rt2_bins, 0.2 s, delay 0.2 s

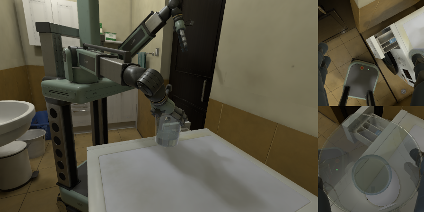R 574 -243 115, 6 73 -68, 100 -7 0, 115, tips 0 -68 147, 12 68 148, -12 61 147. L 520 147 423, 36 -2 -93, 24 -96 12, 126, tips 0 75 145, 12 -74 147, -12 -74 147. Camera 744 -829 350, -33 90 -29, 93 37 7

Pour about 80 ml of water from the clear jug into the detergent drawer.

0 128 128 136 128 128 128 52 128 128 128 128 128 128 128 128 128 128 128 128 128 128 128 0 128 128 128 128 128 128 128 128 128
